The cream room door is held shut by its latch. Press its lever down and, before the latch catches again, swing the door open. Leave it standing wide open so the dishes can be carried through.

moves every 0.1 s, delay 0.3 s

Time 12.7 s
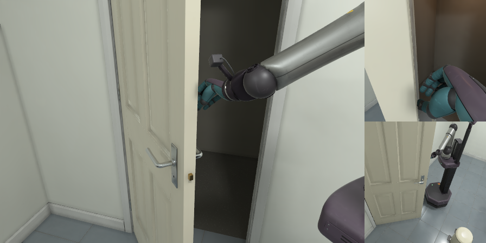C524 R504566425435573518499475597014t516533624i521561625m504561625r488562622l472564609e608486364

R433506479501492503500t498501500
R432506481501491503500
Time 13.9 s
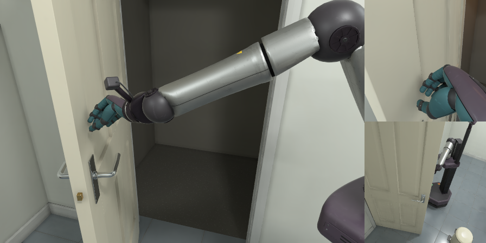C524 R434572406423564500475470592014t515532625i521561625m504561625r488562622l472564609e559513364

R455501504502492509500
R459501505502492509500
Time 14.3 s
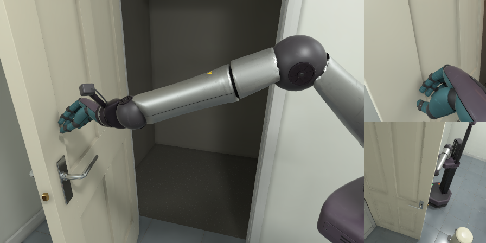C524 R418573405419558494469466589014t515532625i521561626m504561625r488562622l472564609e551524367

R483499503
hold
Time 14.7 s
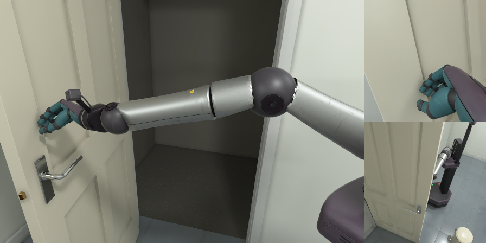C524 R403573406415550487464461585014t515532625i521561626m504561625r488562622l472564609e543541373

hold
R503499500
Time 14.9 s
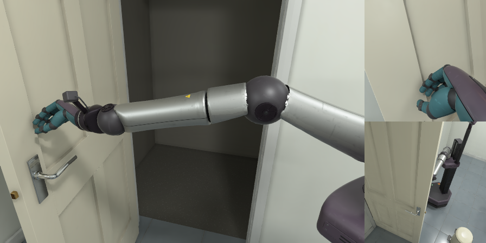C524 R402573406414549487464460585014t515532625i521561626m504561625r488562622l472564609e542543373

hold
hold
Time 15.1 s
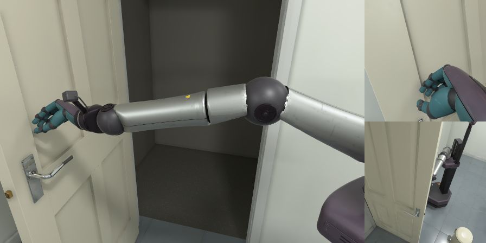C524 R402573406414549487464460585014t515532625i521561626m504561625r488562622l472564609e542543373

hold
hold
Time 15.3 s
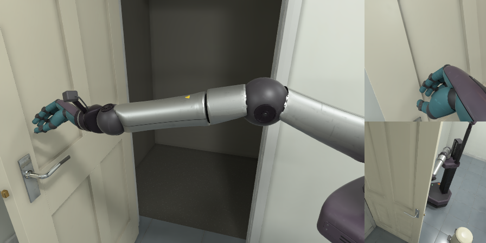C524 R402573406414549487464460585014t515532625i521561626m504561625r488562622l472564609e542543373

hold
hold
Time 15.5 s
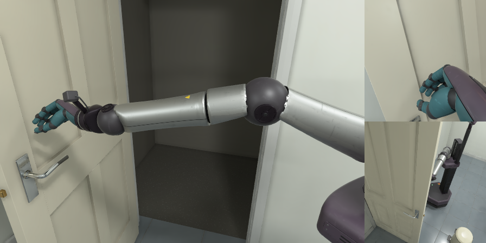C524 R402573406414549487464460585014t515532625i521561626m504561625r488562622l472564609e542543373

R504498499
hold
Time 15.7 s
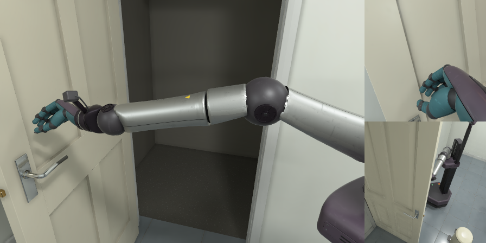C524 R402573406414549487464460585014t515532625i521561626m504561625r488562622l472564609e542543373

hold
R504499499
hold
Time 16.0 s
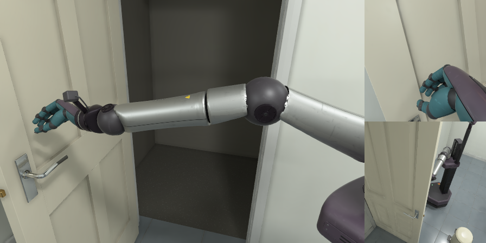C524 R402573406414549487465460585014t515532625i521561626m504561625r488562622l472564609e542543373

hold
hold
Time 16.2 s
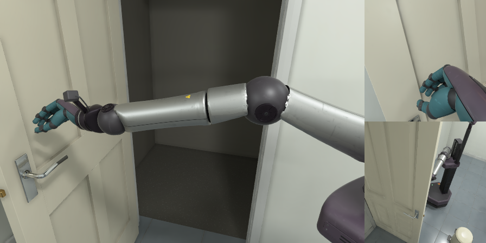C524 R402573406414549487464460585014t515532625i521561626m504561625r488562622l472564609e543542373

R514498496499501496500t500489500i500512500m500511501r500512500l500511500
R527498493498502492500t500486500i500514500m500514501l500512501
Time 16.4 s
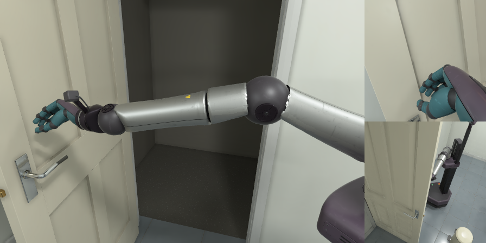C524 R402573406414549487465460585014t515532625i521561626m504561625r488562622l472564609e543542373

R543496489497503489500m500511500r500511500l500511500
R553497487497504488500
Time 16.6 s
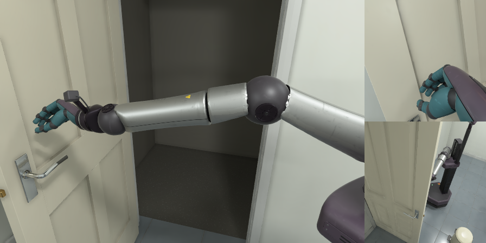C524 R403573406414550487464461585019t515530625i521564626m504564625r487564622l472566609e543541372

R556498487497504488500
R555499488497503489500l500501500
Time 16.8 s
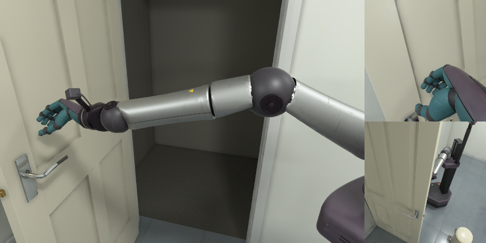C524 R407573406416553487464463586036t515521625i521573626m504573626r488572622l472574610e544538372

R548500489498502491500
R540500491499501493500
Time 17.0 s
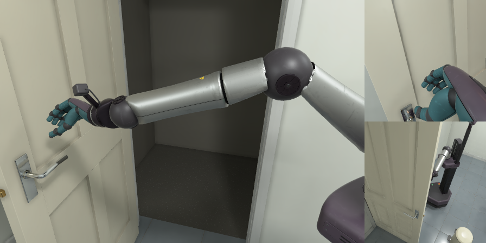C524 R417572403420559489464468587042t515518625i521575626m504575625r487575622l472577609e552523368

R526500494
hold
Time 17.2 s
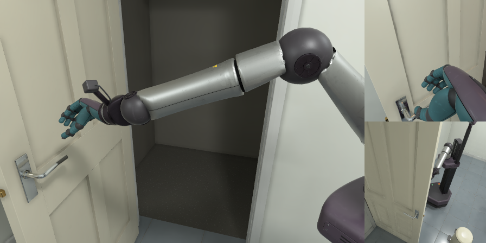C524 R424572402423563489463471588042t515518625i521575626m504575625r487575622l472578609e555519367

hold
hold
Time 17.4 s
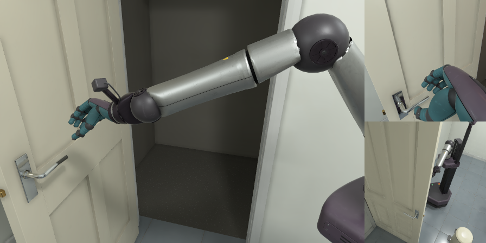C524 R430573401425565489463472589042t515518625i521575626m504575625r487575622l472578609e559514366

hold
hold
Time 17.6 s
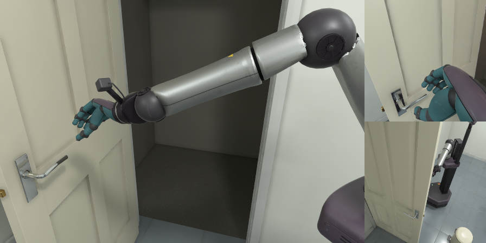C524 R432573401426566489463473589042t515518625i521575626m504575625r487575622l472578609e561512365

hold
hold
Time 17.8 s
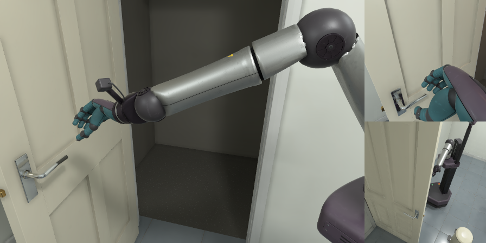C524 R432573401426566489462473589042t515518625i521575626m504575625r487575622l472578609e561511366

R501499499
hold
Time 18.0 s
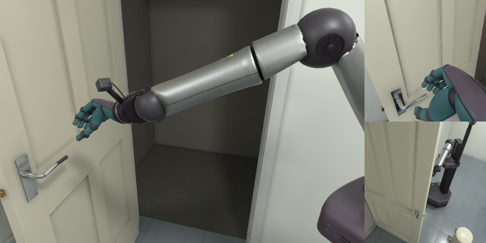C524 R432573401426566489462473589042t515518625i521575626m504575625r487575622l472578609e561511366

hold
hold
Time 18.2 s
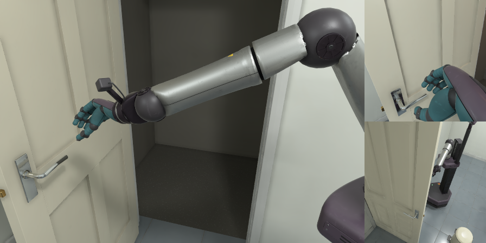C524 R432573401426566489462473589042t515518625i521575626m504575625r487575622l472578609e561511366

hold
R502499500
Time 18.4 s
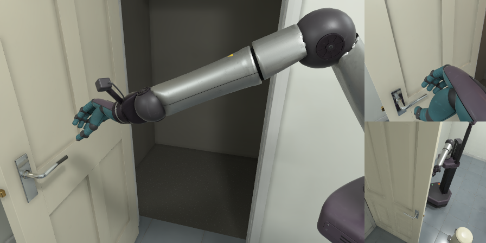C524 R432573400426566489462473589042t515518625i521575626m504575625r487575622l472578609e561512366

done
